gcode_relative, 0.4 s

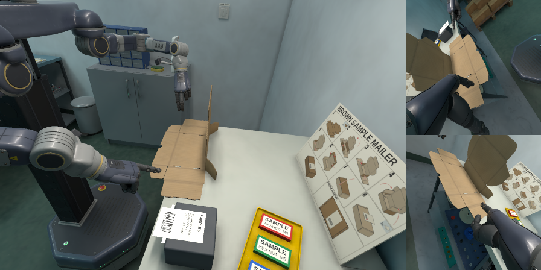R 383 -282 853, 0 1 -100, 82 58 1, 0, tips 32 83 88, 27 145 95, 5 39 65, -10 38 59, -21 38 55. L 439 243 900, 6 22 -97, -18 96 20, 96, tips 15 12 123, 23 -102 126, 6 -106 125, -10 -40 66, -22 -39 59. Base. Camera 605 -646 1319, -4 83 -56, 99 9 6

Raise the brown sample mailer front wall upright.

T1 G91 G1 X2.4 Y0.0 Z-0.7
T2 G91 G1 X2.0 Y-0.1 Z-1.0
M100 (base) -26.7 -3.4 0.6
